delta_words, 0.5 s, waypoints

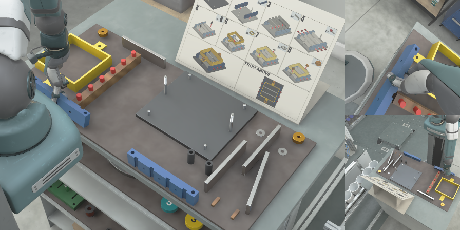R -287 1031 997, 40 80 -45, -52 60 60, 0, tips 56 53 112, 21 45 115, 6 40 64. Base. Camera 1079, 0 74 67, 100 0 0

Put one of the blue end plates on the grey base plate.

R left 1 up 43 tipaway 0t479520496i496485488m500499500 B500500500
